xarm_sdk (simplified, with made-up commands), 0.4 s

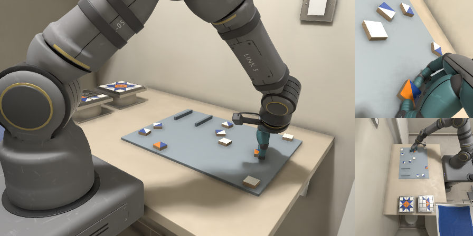R 497 -184 9, 0 0 -100, 92 38 0, 12, tips 14 21 91, 14 56 92, 5 37 55. Base. Camera -129 -400 346, 74 57 -36, 62 -78 3
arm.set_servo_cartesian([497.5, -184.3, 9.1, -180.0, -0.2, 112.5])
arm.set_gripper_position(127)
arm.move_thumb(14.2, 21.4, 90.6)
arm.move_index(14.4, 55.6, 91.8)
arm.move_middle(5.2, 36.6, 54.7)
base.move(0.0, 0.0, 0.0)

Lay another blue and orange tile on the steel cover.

arm.set_servo_cartesian([492.5, -155.3, 40.1, -180.0, -0.2, 115.9])
arm.set_gripper_position(0)
arm.move_thumb(14.9, 26.3, 88.9)
arm.move_index(15.5, 48.5, 88.7)
arm.move_middle(5.2, 37.6, 53.3)
base.move(0.1, 0.1, 0.0)
